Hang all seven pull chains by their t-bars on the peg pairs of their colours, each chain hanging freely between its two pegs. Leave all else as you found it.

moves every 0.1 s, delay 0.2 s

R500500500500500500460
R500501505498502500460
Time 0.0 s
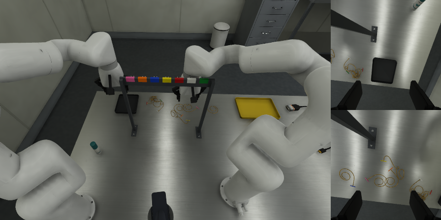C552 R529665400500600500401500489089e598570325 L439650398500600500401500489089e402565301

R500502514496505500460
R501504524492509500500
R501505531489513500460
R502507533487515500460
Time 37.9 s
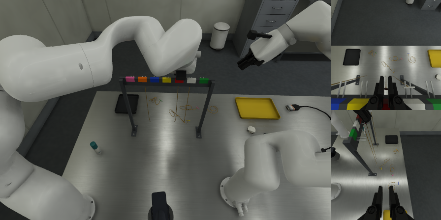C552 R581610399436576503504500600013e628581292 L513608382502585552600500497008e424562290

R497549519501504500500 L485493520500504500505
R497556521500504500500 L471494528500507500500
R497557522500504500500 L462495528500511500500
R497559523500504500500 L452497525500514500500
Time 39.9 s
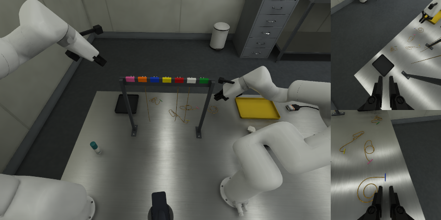C552 R578686423437576512519501598013e636599320 L427609404540585534565500424013e409559277

hold
hold
hold
hold
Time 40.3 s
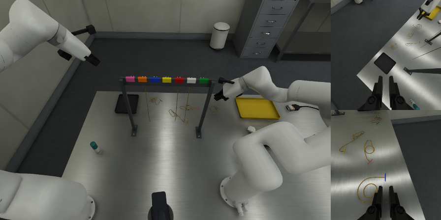C552 R578686423437576512519501598013e636599320 L423609405541585533562500422013e409559279

R489503502
R478506503
R466511504
R467515504
R473519504
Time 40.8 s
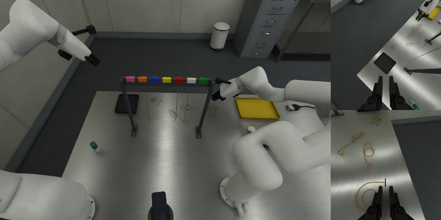C552 R571688424437576512519501598013e634600324 L423609405541585533562500422013e409559279

R482519502
R493516501
R496511500501501500500
R499507500
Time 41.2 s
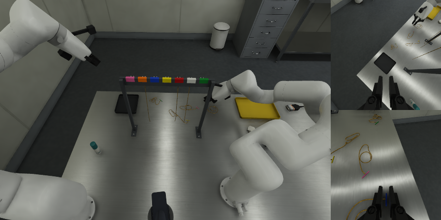C552 R564695425436576512519501598013e633602330 L423609405541585533562500422013e409559279

hold
R500504500500500500493
R500504500500500500493
R500504500500500500493
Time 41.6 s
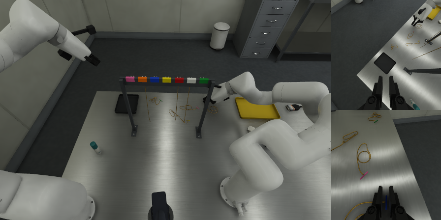C552 R563696426437576513520500598013e633603330 L423609405541585533562500422013e409559279

R500504499500500500495
R500504499500500500495
hold
hold
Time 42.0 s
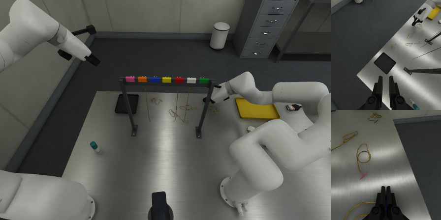C552 R563696426436576513520500598002e633603330 L423609405541585533562500422013e409559279

hold
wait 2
R501495499
R500485499
R500470500499499500500
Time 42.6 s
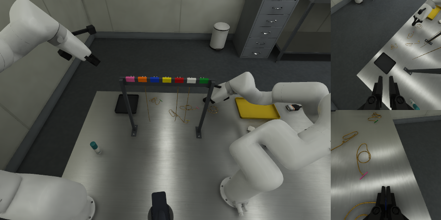C552 R563696425436576513520500598001e633603330 L423609405541585533562500422013e409559279

R498459501
R499449501498498500500
R497442500498498500500
R495437499498498500500
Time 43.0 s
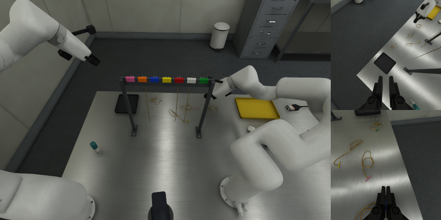C552 R563682425436576511519501598001e631596325 L423609405541585533562500422013e409559279

R493437499498497500500
R490437498497497501500
R487438497497497501500
R483438495498497501500
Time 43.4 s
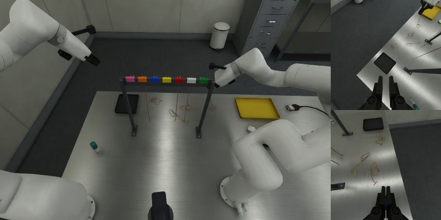C552 R560658425436577508516503599001e627588320 L423609405541585533562500422013e409559279

R479440493498497501500
R474443490497497501500
R469446488497497500500e488488499
R464450485497497500500
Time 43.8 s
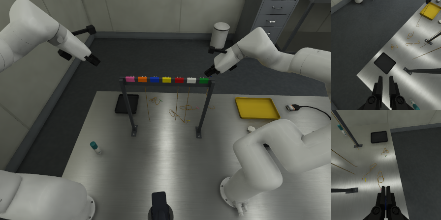C552 R553636422435576504513506599001e623582318 L423609405541585533562500422013e409559279

R459455482
R454462479498498501500
R451468477498497501500
R449474476498497501500
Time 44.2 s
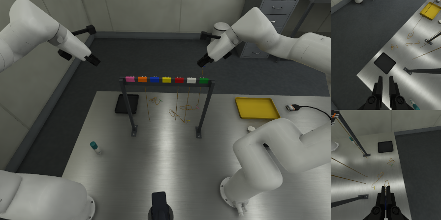C552 R538618416435576500510509599001e617577317 L423609405541585533562500422013e409559279

R447477475498498500500
R445481473498498500500
R445485473498498500500
R445489473
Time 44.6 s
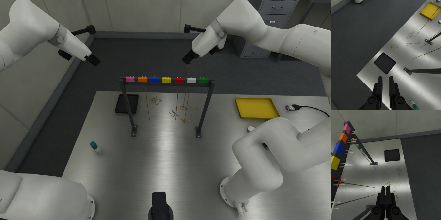C552 R517609406435576495507512599001e611573317 L423609405541585533562500422013e409559279

R445492474499499501500
R450495476499498501500e479491502
R457497480e480492503
R468499486499499501500
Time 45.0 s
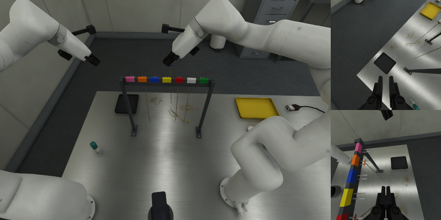C552 R497605396435576492505514599001e604569318 L423609405541585533562500422013e409559279

R478500491
R489501496
R496500499500500500500
hold
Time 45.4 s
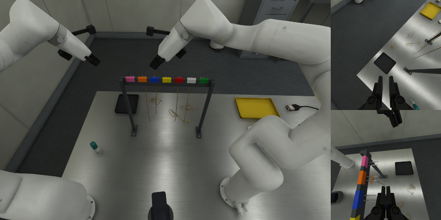C552 R487605392435575491503515599001e599568319 L423609405541585533562500422013e409559279

R500500500
hold
hold
hold
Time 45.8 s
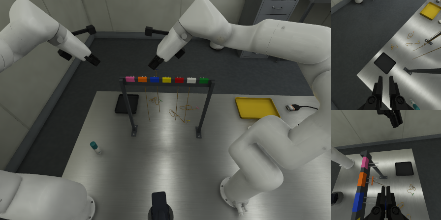C552 R487605392435575491504515599001e599568319 L423609405541585533562500422013e409559279

R500500499
R500501492
R499502485
R499502480
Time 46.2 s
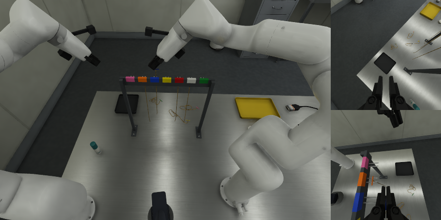C552 R487605391435575491504515599001e599568319 L423609405541585533562500422013e409559279

R499503480
R500505482
R500507486
R500505493
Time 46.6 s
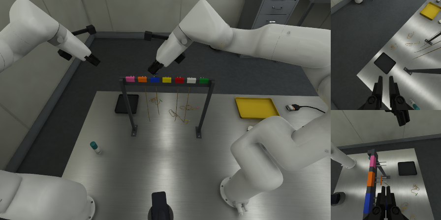C552 R487607384435576491504515599001e603568316 L423609405541585533562500422013e409559279

R500504497500500500510
R500503499500500500503
hold
hold
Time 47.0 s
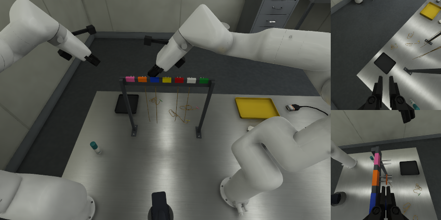C552 R487609382435576491504515599008e605569315 L423609405541585533562500422013e409559279

hold
hold
hold
hold
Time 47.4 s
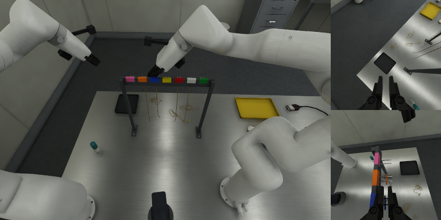C552 R487609382435575491504515599008e605569315 L423609405541585533562500422013e409559279

hold
hold
hold
hold
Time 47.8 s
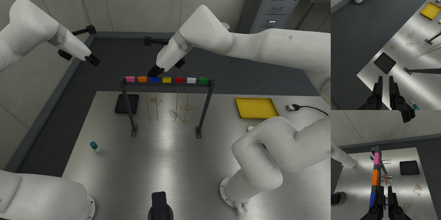C552 R487609382435575491504515599008e605569315 L423609405541585533562500422013e409559279

hold
hold
R500497500
R500493502
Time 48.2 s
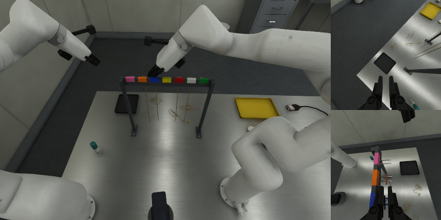C552 R487609382435575491504515599008e605569315 L423609405541585533562500422013e409559279

R500489510
R500489519500500500505
R501489528e482496509
R501489531
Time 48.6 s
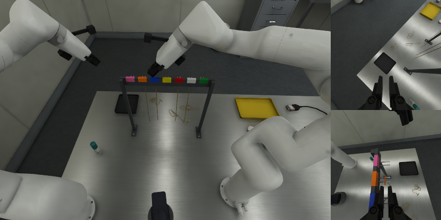C552 R487605385435575491504515599008e603568316 L423609405541585533562500422013e409559279

R501492528
R501496522
R501498512
R500499505
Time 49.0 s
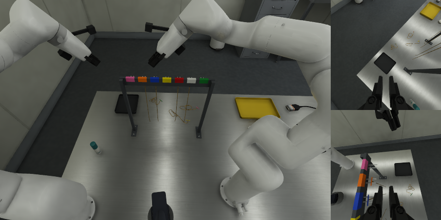C552 R487602396435575491503515599013e597568321 L423609405541585533562500422013e409559279

hold
hold
hold
hold
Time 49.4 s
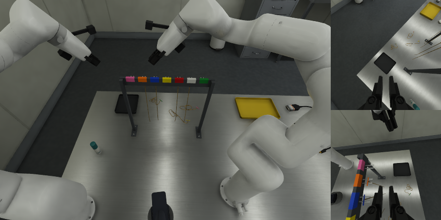C552 R487602397435575491504515599013e596568321 L423609405541585533562500422013e409559279

R501501500
R503503502499501499500
R508508506499502497500e504503503
R514515510499504495500e508506507
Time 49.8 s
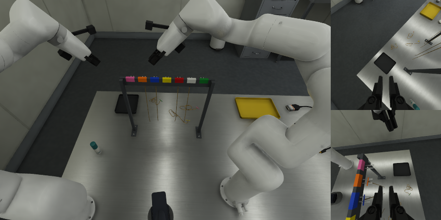C552 R487602397435576491504515599013e596568321 L423609405541585533562500422013e409559279

R520522514499506494500e514509510
R524529518498508493500e517512512
R528534521498510492500e519515515
R531541524499511491500e522519517
